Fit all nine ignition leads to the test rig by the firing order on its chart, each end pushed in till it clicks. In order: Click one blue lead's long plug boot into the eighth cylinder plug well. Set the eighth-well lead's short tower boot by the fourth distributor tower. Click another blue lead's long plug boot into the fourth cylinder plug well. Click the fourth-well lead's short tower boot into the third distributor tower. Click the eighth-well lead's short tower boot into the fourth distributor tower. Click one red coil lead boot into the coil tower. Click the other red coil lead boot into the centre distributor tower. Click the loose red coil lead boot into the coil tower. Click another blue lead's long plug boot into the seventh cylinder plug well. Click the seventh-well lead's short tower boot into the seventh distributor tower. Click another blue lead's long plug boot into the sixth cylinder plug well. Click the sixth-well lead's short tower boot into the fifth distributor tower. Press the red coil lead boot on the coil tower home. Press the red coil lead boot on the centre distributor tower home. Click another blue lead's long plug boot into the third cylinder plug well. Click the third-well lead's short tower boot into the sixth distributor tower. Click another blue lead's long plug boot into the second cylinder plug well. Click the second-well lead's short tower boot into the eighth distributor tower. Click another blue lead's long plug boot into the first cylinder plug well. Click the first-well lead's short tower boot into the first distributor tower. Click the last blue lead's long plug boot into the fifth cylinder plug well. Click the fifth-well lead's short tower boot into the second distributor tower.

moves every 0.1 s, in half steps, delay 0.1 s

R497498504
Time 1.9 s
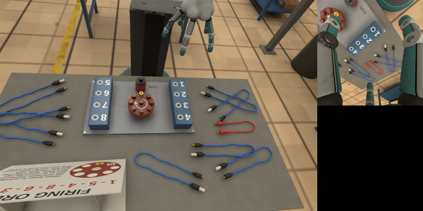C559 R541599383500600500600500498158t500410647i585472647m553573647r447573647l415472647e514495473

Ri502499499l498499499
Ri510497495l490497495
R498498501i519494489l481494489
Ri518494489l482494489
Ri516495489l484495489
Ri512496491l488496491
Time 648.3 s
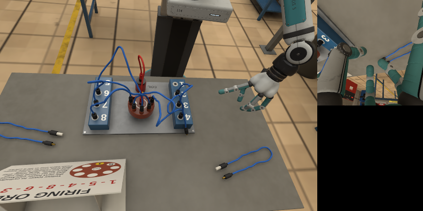C559 R605641343474595483518488402034t500475646i613463629m515521647r485520647l389464631e583523428

R496498502
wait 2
R497496504
Rt500495502i498501502m503504502r497504502l500500499
Rt500477506i491503507m513518505r486519505l507502505
Rt500458505i481506513m526537504r473537504l517505511
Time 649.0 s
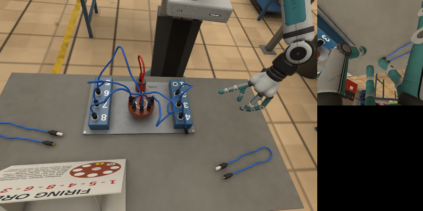C559 R605640343474595483518488402048t500467649i610464632m519526649r481525649l393465634e583523429

Rt500449499i477508514m532544498r467545498l520507512
Rt500459495i482506511m526535495r474535495l515505508
Rt500476494l507503502
Rt500489497m506508497
Ri498501501
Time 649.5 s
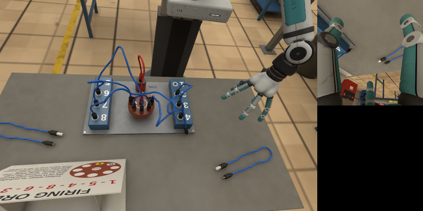C559 R605641343474595483518488402158t500411647i587472647m552572647r447572647l416473648e583523429

Rt500499500l498499498
Rt500502500i499500500r500500499
R489502501500496504500t500506500i496501500m497497500r502497500l503501500
R477506498501492511500t500509500i493502500m495494500r504495500l507502500
R471506494503492514500t500510500i491503500m494492500r506493500l510503500
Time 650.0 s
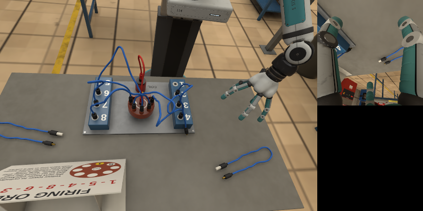C559 R604641343472595483520488403157t500414647i583473647m551570647r449570647l417473647e583523428

R471506494504492513500t500509499i490503499m494492499r506492499l510503499
R470506497504490513500t500507499i491503499m494492499r506492499l510503499
R470508497503490516500t500506500i491503500m494492500r506492500l510503500
R470508497503490516500t500505500i491503500m494492500r506492500l510503500
R469508495503490514500t500506500i490503500m494491500r507491500l510503500
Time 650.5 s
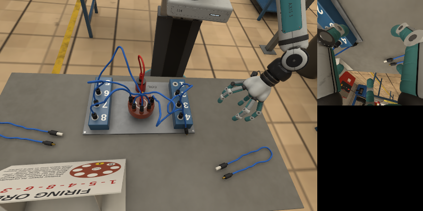C559 R595644341460590484531497405125t500428647i567478647m541556647r459556647l434479647e584527425

R469506495503492514500t500507500i490503500m493491500r507491500l511504500
R471506496505492515500t500508500i489504500m493491500r507491500l511504500
R471506496505492515500t500508500i489504500m493490500r507491500l511504500
R469508495503490514500t500508500i489504500m493490500r507490500l511503500
R467508496503490514500t500508500i489503500m493490500r507490500l511503500
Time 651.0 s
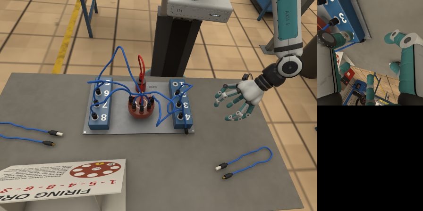C559 R586646339449584483539505408094t500440647i551484647m530542647r469543647l451484646e584530422

R470506497503492516500t500508500i489503500m493491500r507490500l511504500
R471508496503492516500t500509500i489504500m493491500r507490500l511504500
R471508496504490513500t500510500i489504500m493490500r507491500l511504500
R469506495504492513500t500511500i489504500m493490500r507491500l511504500
R470508497503492516500t500511500i489504500m493490500r507491500l511504500
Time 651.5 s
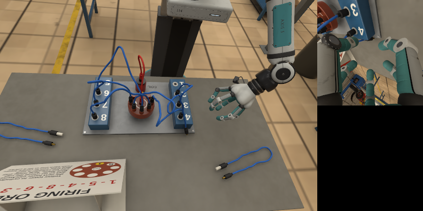C559 R578648337439577482545515412061t500454647i535489647m520528647r480529647l467489647e584534420

R479506499t500511500i494502500m497495500r503495500l505501500
R491500500500498504500t500511500i494502500m497496500r503495500l505501500
Rt500511500
Rt500502500i495501499m497496499r502496499l504501499
Rt500509496i484505493m491487493r509487493l515505493
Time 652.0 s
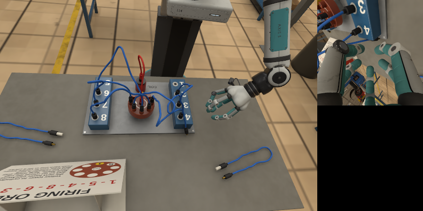C559 R575649336436574481546518413039t500470647i525492647m515521647r485521647l475492647e584535419

Rt500503500i499500500m500500499r500500499l501500500
R486490507504494503500t500504499i496501499m498498499r502497499l503501499
R466482512506486508500t500510496i489504493m493491494r507491494l512504494
R452476517507482510500t500500501i505498501m503504502r497504502l495499502
R449476518508480512500
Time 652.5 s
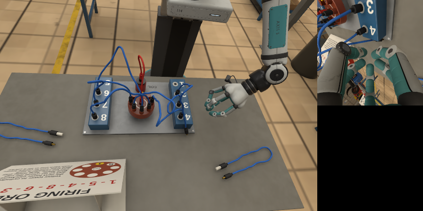C559 R571647338434572479551523417017t500479643i514496642m508512642r491512642l486495642e583533420

R450474516508478512500
R452474515508478512500
R452478512508482512500
R456484506508484512500
R466492494504490507500
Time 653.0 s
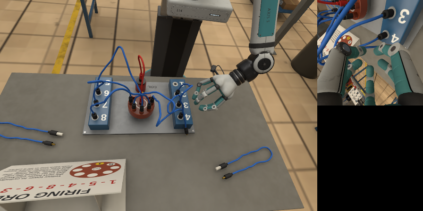C559 R557641341431566470564536432036t500474647i525492646m515521646r485521646l475492647e576524424

R475500485
R480504478
R482506477
R483506479500500500500
R483506479
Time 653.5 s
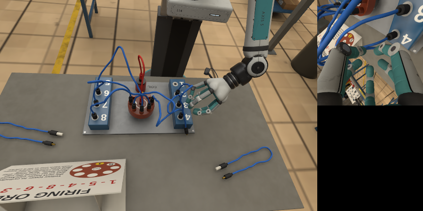C559 R551642335431566470564537433036t500474647i525492646m515521646r485521646l475492647e574527421

R488504486
hold
hold
R491492504496506495500
R480488505494514492500
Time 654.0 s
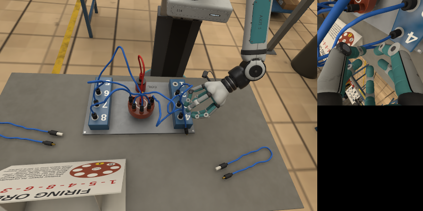C559 R550642333431566470563535431036t500474647i525492646m515521646r485521646l475492647e573528420

R477486507493518490500
R477486507493518490500
R479486508491518491500
R479486508491516491500
R487490504496510495500
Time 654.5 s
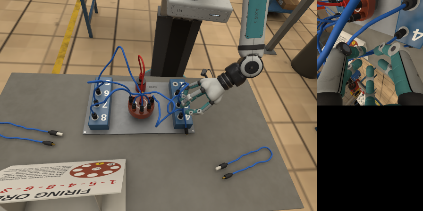C559 R544640335432570476555526420036t500474647i525492646m515521646r485521646l475492647e570525421

R495496503499504498500
hold
hold
R493496504512496492500
R487492502522492485500
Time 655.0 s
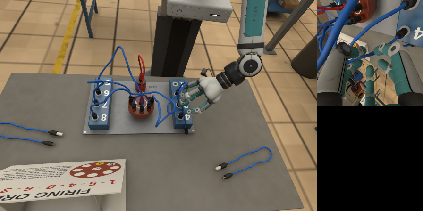C559 R544639335433571478553525419036t500474647i525492646m515521646r485521646l475492647e569525422

R485490501524490481500
R487490502526490481500
R489490501526490481500
R489492501526490481500
R487492502524490481500
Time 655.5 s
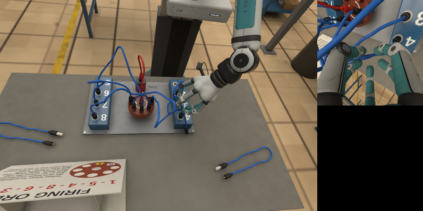C559 R541637335450586494566533433036t500474647i525492646m515521646r485521646l475492647e562523421

R487492502523492482500
R492494502514496488500
hold
R499498503
hold
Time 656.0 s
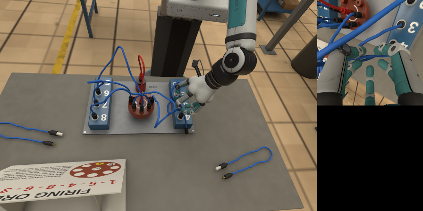C559 R540637335458591502571534439036t500474647i525492646m515521646r485521646l475492647e559524420

Rt500502500m499499500r501499500l502500500
Rt500505500i496502500m497496500r503496500l505501500
Rt500505500i493503500r505494500
Rt500505500i491503500m497496500r503496500l505502500
Rt500505500i496501500m497496500r503496500l505502500
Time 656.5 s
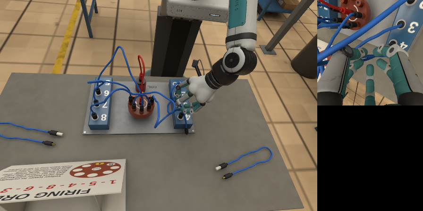C559 R540637335458591501571534439025t500479647i519494646m512517647r488516647l480493647e559524420

Rt500505500i496501500m497496500r502497500l505502500
Rt500504498i495502497m497495497r504495497l506502497
Rt500512493i483506490m490486490r511485490l517505490
Rt500501500i499500500m500499500r500499500l502500499
Rt500504498i496501498m497496498r502497498l508502496
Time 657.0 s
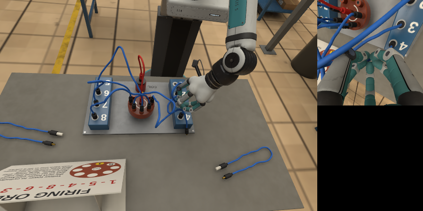C559 R540637335458591501571534439007t500487645i510496643m507509643r494508643l486497645e559524420

R500500500t500510494i489504493m492490493r507491493l517504490
R513504494501500502500t500515491i483506488m489485488r511486488l523506486
R524510486502500504500t500511494i487505492m492488491r509489492l519504489
R531516481503500505500t500509495i490504494m493490493r507492494l517504490
R532520480503502505500t500507496i493503496m494492495r504496497l515503492
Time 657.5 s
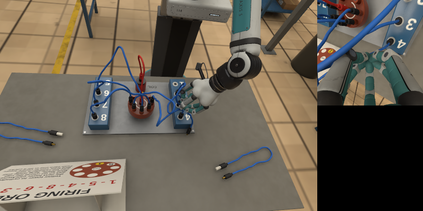C559 R544639332455589503571537440002t500488644i508497642m506508643r496504641l487497645e562529417

R532526480501504506500t500505497i495502497m496495496r502499499l512502494
R531530478501504506500t500503498i498502499m497497498r501501500l509501496
R533534477502504504500t500502499i500501500m499499500r500503502l507500497
R531536478502504504500t500501500i501500501m500500501r499504503l505500498
R529536481t500501500i502500501m501501501r498504503l504499499
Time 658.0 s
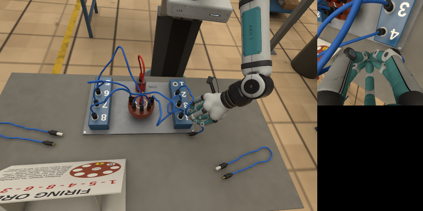C559 R554648326451587507566542438006t500487645i510496644m507509644r495506643l485497646e568543409

R523536484501502502500t500501500i502500501r498504502
R518536487500504500500t500501500i502500501m501501501l504499499
R517536489500504500500i502500501m501502501r499502501l503499499
R517536489t500501500r499502501
R517534489500502500500m501502502
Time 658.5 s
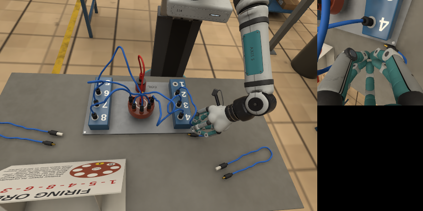C559 R560658321451586509564543436009t500486646i512495645m507509644r492510645l485497647e571557405

R509520496i501500501
hold
hold
hold
Ri498501499m500501501r501498500l505499498
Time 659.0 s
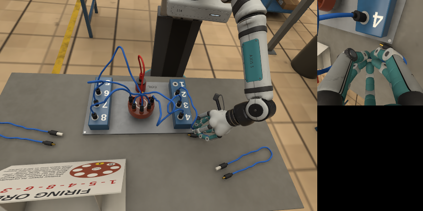C559 R561661321451586509564543436009t500486647i513495646m507508645r492511646l485497647e572560404

Rt500505497i493503496m498497498r504494497l509501495
Rt500509495i488504493m494493495r507490494l515502492
Rt500510494i487505492m493491493r508489492l517503490
R499494503l516503491
R502474504498502496500
R505450506496502493500
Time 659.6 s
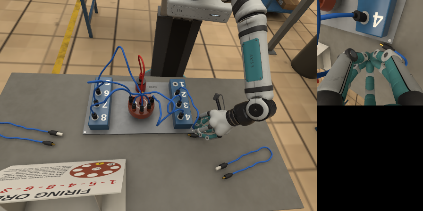C559 R562659321452587509564542435004t500488645i509496644m506508644r495506643l487498646e572558404

R507436510496500493500
R511434513496500491500
R516436523495502489500
R521438534495506489500
R526444545494508487500
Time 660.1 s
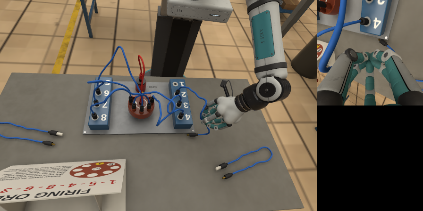C559 R566644324459591506566534433003t500489645i509496644m506507644r495506643l487498646e571544410

R527452551496508487500
R523470551497508488500
R518488547496508493500
R514502542498506496500
R511510541498506496500
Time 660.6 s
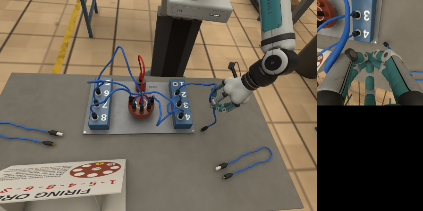C559 R573636338467594504563525427003t500489645i509496644m506507644r495506643l487498646e571526421

R509512542498506496500
R509512540498506496500
R505506524
hold
hold
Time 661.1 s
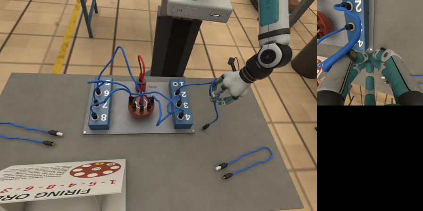C559 R575639345469595504561523424003t500489645i509496644m506507644r495506643l487498646e571522425

hold
R497498504i491504494r506493495
Rt500503498i496502497m497497497r502498498l509501495
Rt500493501i507498501m504506501r495507502l497497499
Rt500486501i515496502m509513502r491514503l489494500
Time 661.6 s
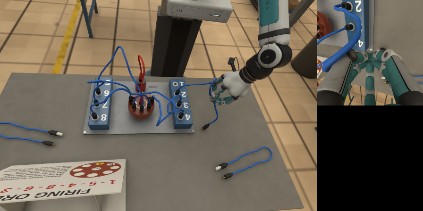C559 R575639345469595504561523424007t500486646i511496644m507509644r494508644l486497646e571522425

Rt500487501m508512503r491513503l489494501
Rt500489501i510497502m506509502
Rt500496500
Rt500499500l499500500
Rt500502500
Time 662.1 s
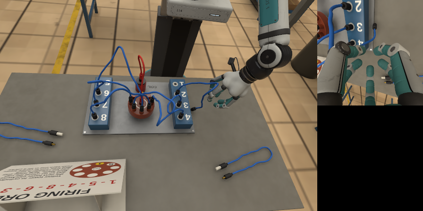C559 R575639345469595504561523424037t500472646i524492646m515521647r485521647l475492647e571522425

hold
Rt500501500
hold
hold
R512516514497502508500
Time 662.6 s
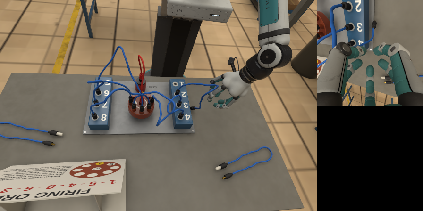C559 R575639345470595504561523424036t500474647i525492646m516521647r485521647l475492646e571522425

R525536528495504518500
R531548536494504525500
R528552540494506528500
R520554537494506528500
R508554530494506528500
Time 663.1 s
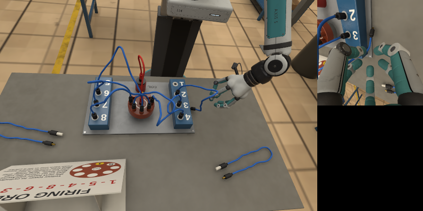C559 R582651354449586501551532420036t500474647i525492647m515521647r485521647l475492646e583529423

R494552523494504525500
R485548519495504522500
R478544515497504521500
R475544512496504520500
R474542511495504518500
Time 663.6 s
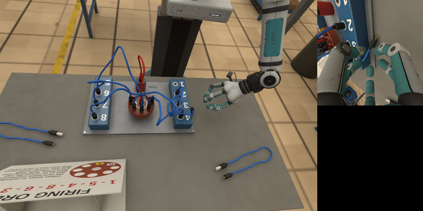C559 R578665358431573501540538417036t500474647i525492647m515521647r485521647l475492646e590542417

R476536510495502518500
R484522508
R495506503499500503500
hold
R499498503
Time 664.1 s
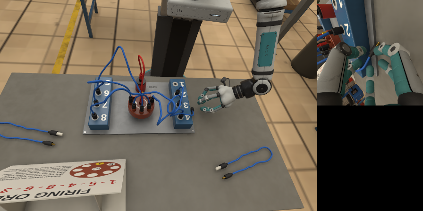C559 R574670359426567500535540415036t500474647i525492647m515521647r485521647l475492646e591548415

hold
hold
R496502493495514498500
R493508486491526495500
R491510482490530494500
R491510482488532495500
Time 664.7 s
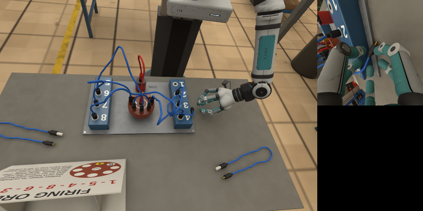C559 R574672357428569508523534409036t500474647i525492647m515521647r485521647l475492646e589552413

R492510484488532495500
R491510482488532495500
R490508485488532495500
R488508488488530495500
R488510495494520496500
